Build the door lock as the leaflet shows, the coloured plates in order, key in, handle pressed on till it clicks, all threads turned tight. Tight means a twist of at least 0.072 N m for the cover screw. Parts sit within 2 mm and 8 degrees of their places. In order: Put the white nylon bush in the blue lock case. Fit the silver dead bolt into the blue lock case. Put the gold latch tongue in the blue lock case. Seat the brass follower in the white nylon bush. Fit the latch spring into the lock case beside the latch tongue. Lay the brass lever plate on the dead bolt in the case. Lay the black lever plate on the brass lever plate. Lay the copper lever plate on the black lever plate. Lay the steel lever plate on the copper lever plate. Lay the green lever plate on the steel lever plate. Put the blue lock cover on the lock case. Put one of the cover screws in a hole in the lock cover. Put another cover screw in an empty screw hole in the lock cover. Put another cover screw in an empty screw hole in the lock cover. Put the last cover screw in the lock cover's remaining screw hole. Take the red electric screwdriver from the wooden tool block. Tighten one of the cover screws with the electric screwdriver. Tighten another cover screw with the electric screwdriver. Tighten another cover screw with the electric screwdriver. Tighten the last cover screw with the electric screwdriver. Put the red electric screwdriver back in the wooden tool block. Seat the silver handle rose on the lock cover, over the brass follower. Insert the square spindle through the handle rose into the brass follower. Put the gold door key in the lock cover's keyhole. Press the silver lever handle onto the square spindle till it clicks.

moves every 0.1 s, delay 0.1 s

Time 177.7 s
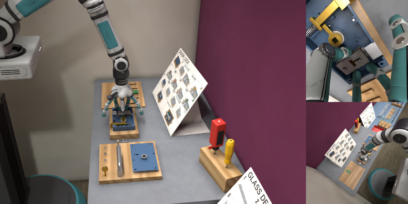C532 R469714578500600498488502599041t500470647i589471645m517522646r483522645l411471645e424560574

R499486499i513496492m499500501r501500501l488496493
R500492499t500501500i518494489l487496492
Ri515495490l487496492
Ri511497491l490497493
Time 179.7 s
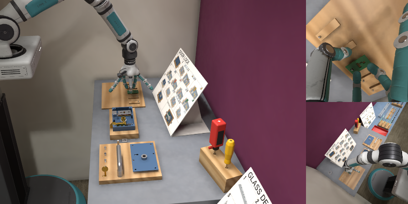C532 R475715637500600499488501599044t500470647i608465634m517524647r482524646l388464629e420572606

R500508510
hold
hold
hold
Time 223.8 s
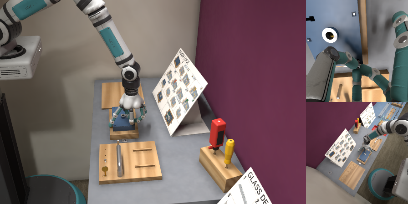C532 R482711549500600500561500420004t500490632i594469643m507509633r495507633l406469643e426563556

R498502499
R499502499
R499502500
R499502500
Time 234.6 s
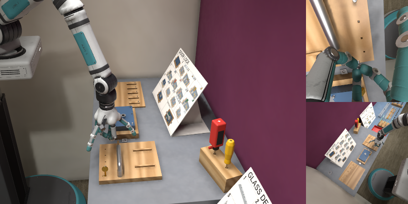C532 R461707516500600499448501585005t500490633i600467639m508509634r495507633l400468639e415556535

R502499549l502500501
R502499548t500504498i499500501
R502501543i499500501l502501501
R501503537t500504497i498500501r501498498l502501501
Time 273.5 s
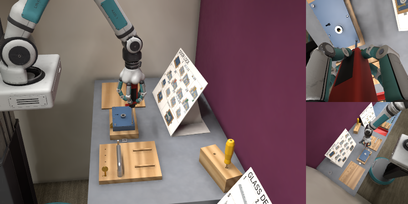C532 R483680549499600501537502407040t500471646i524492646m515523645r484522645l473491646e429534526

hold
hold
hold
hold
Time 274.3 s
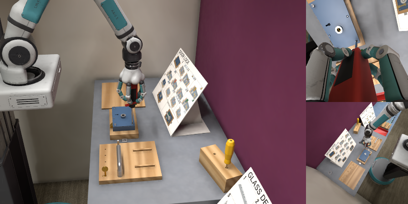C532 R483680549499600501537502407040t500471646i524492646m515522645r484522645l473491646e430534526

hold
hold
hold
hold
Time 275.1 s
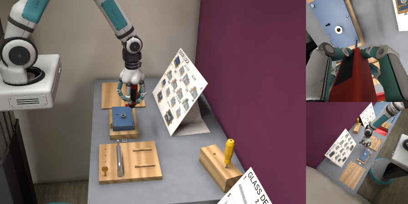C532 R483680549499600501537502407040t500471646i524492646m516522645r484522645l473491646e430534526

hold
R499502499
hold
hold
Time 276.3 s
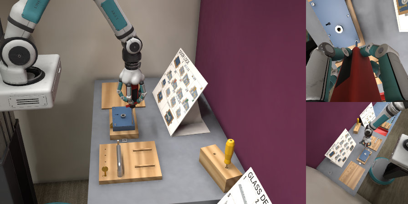C532 R483681548499600502539502408040t500471646i525488646m521519645r490525645l475495645e430534526

Ri465516475m483476484l534499479
R499502499500502500500m483477484r498465483
R499500499500499500500
R499498499500495500500t501530482i465517475m482477484r497465483l535498479
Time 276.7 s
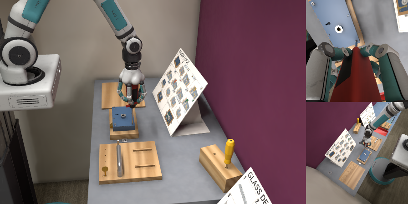C532 R483681548500600501541501409040t500471646i526489646m520519645r489524645l475494645e430534526

R499497499500494500500
R499496499501494500500t501530482i464516473r499466483l533498481
R499495499501493500500
R498493499500494500500
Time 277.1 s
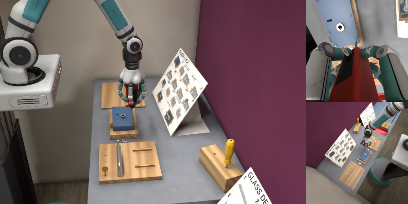C532 R483680549499600502551502414040t500471646i525491646m517521645r485522645l474490646e429534526

R499491499500496500500t501530482r503468483l535502479
R497487499501498500500t501530482i465513474m488474484r505469483l536504477
R488480497501503500500t500528485i466511476m481472478r522473477l533514476
R477474495501508500500
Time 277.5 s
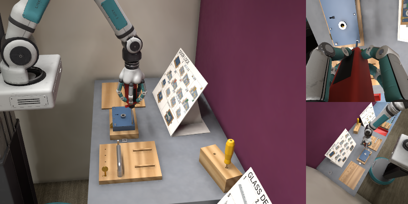C532 R482680548499600501557501418040t500470646i524493646m513523645r482521646l473489647e429534526

R464482493501512500500i467509477m485470479l534514476
R460497493500514500500
R466506494500512501500
R477509495500508501500m484470478r520472478l534511477
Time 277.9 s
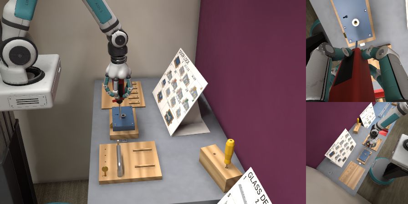C532 R468674547500600501542501409039t500471646i524493645m513523645r484522646l473491646e417527522

R488507496500504501500
hold
hold
Rt500527485r519471477l534510477
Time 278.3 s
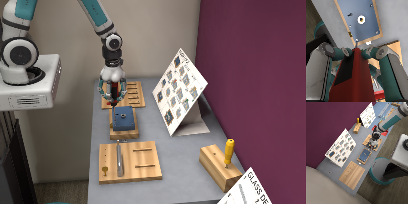C532 R464677546499600502537502407039t500471646i524493645m513523645r484522646l473490646e416527522

hold
R500500499
R501503499500500501500
R501503499
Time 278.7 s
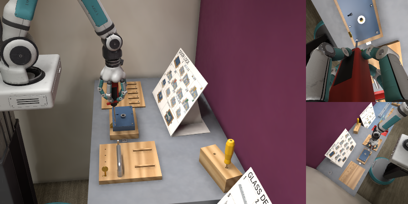C532 R464677546499600501537502407039t500471646i524493645m513523645r483521645l473490646e416527522

R500503499
R499503499i467510477m485470478r518471478
R498503499
R499502499
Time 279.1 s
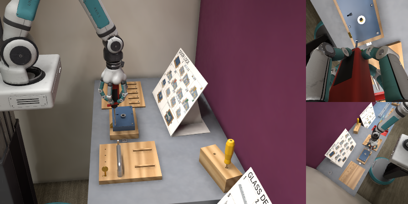C532 R464679546498600501537502407039t500471646i524493645m513523645r483521645l473490646e419528523

R499502499
R499503499
hold
R499504498
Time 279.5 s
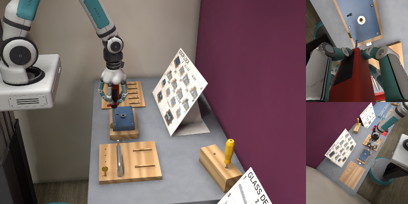C532 R464680546498600501537502407039t500471646i524493645m513523645r483521645l473490646e419529524

hold
hold
hold
Rm486469479r517471479l534510478
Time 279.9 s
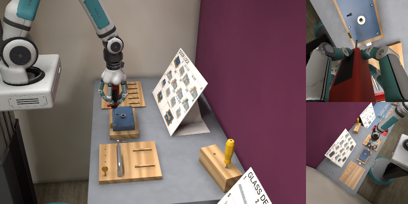C532 R464680546498600501537502407039t500471646i524493645m512523645r483521645l473490646e419529524

hold
R499503499
hold
hold
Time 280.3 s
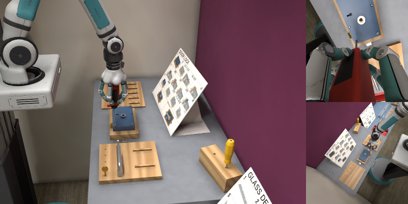C532 R464680546498600501537502407039t500471646i524493645m513523645r483521645l473490646e420529524

hold
hold
R498503498
hold
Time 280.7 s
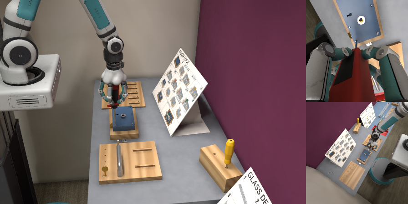C532 R464680546498600501537502407039t500471646i524493645m513523645r483521645l473490646e420529524

R499503499i467511476m487469479r516471479l534509478
R499504499
hold
hold
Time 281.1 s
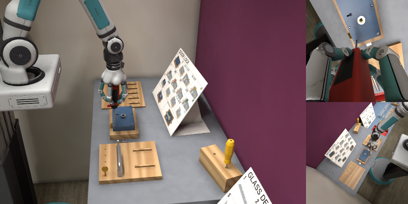C532 R464680546498600501537502407039t500471646i524493645m512523645r483521645l473489646e420529524

hold
hold
hold
hold
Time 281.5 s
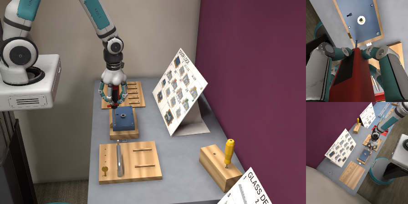C532 R464680546498600501537502407039t500471646i524493645m512523645r483521645l473489646e420529524

hold
hold
hold
hold
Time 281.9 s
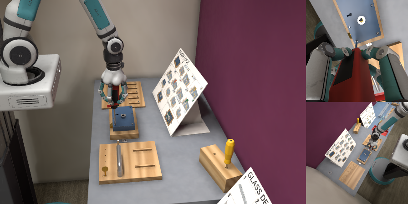C532 R464680546498600501537502407039t500471646i524493645m512523645r483521645l473489646e420529524

Rt500528484m488469479r515471480
hold
hold
hold
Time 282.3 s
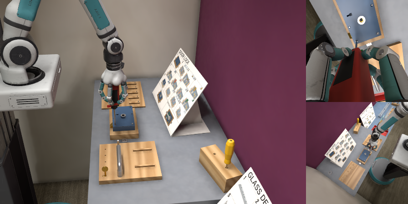C532 R464680546498600501537502407039t500471646i524493645m513523645r483521645l473489646e420529524

hold
hold
hold
hold
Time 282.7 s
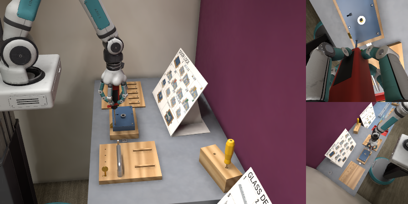C532 R464681546498600501538502407039t500471646i524492645m514522645r484522645l473490646e420529524

Ri466514475r512469480l534507479
Ri467515476r509468480l534504480
Ri467517475m481473479r507466480l533502480
Ri467518475r506466480l533501480
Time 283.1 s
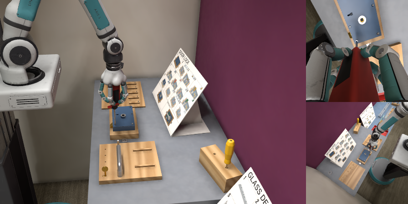C532 R464681546498600502540502408039t500471646i525490646m518520645r488524645l474493645e420529524

hold
R499502499500502500500i467519475m480474480r505465480l534500480
R499500499500499500500
R499498499500496500500i466520474m479475480r504465480l534499480
R499497499500494501500
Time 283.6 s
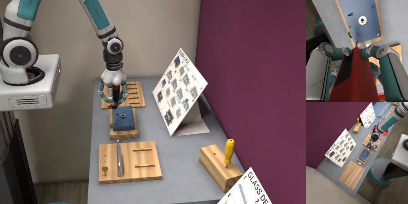C532 R464680546498600501543502410039t500471646i525491646m517521645r487523645l474492645e420529524

R499496499500493501500
R499495499500493500500
R499493499500494500500
R498490499500496500500
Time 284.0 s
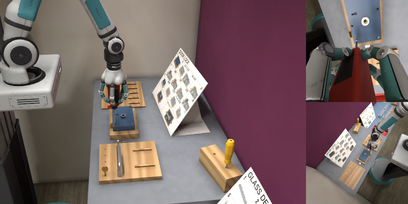C532 R464680546498600501554502416039t500471646i524494645m513523645r483521645l473489646e420529524

R499487500500498500500t500527485i467509477m484471479r522474478l533514477
R498481508
R497476518501504499500
R494487531501507500500
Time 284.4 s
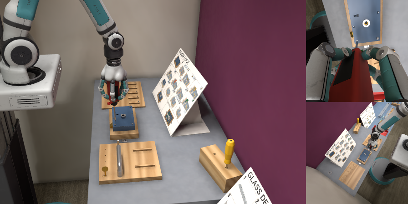C532 R464675549498600500557502418039t500471646i523494645m511523645r483521645l472490646e417528523

R493495543500508501500m484471479r520472478l534511477
R493499548500509500500
R492499547501510500500
R492499541501509500500
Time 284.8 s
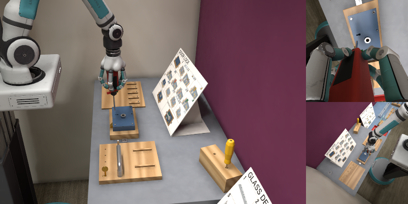C532 R462674567498600500546501411039t500471646i523494645m511523645r483521645l472490646e415528529

R493500535501507500500
R494505526501504500500i468511477r520472478l534511477
R496508517501503501500
R498506508
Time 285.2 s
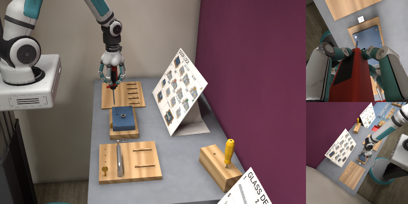C532 R459675581498600501538501408039t500471646i523494645m511523645r483521645l472489646e416531536

hold
Rr519472478l535510477
hold
hold
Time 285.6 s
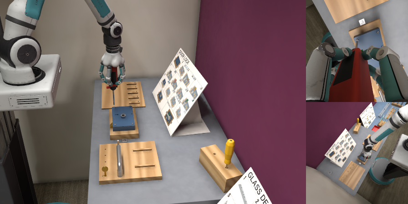C532 R459677583498600501537502407039t500471646i523494645m511523644r482521645l472489646e418532538

R500500500
R500502500
R500503499
R499503499
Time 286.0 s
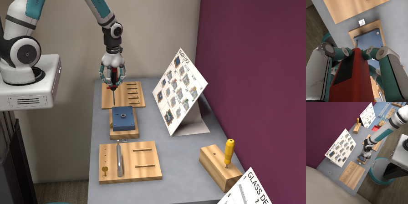C532 R459678583498600502537502407039t500471646i523494645m511523644r482521645l472489646e418533539

R499502498
R499502498
R499502499
R499502499
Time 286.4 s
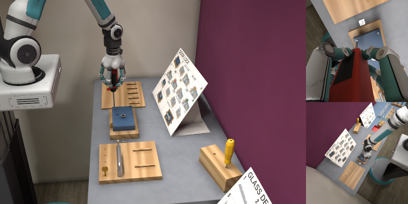C532 R459679583498600502537502407039t500471646i523494645m511523644r482521645l472489646e419533540

R499503499
R499504499i468512476r518471478l535509477
hold
hold
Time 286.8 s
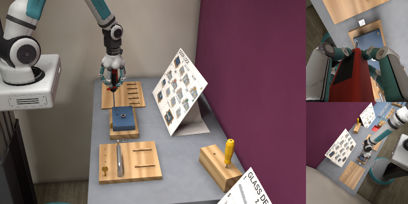C532 R459680583498600502537502407039t500471646i523495645m510523644r482520645l472488646e420534540

hold
hold
hold
R499504498
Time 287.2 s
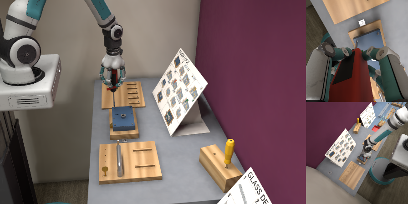C532 R459680583498600501537502407039t500471646i523495645m510524644r481520645l472488646e420534540

Ri469511478l535511478
hold
hold
hold
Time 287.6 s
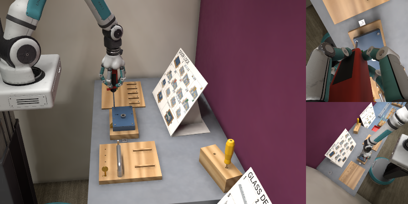C532 R459680583497600501537502407039t500471646i523495645m510524644r481520645l472488646e420534540

hold
Rm487470480r520472479
hold
R499504498
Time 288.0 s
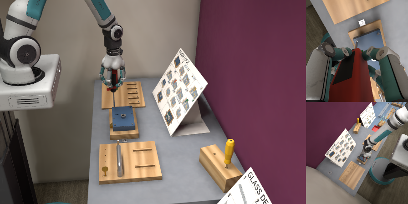C532 R459680583497600501537502407039t500471646i523495645m510524644r481520645l472488646e420534540

hold
hold
hold
Ri468510478
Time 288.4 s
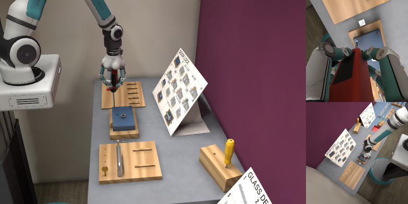C532 R460680583497600501537502407039t500471646i523495645m510524644r481520645l472488646e420534541

hold
hold
hold
hold
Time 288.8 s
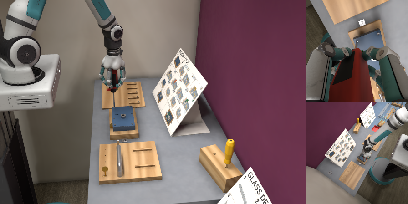C532 R460680583497600501537502407039t500471646i523495645m510523644r481520645l472488646e420534541

hold
Rt500528485m488469480
hold
hold
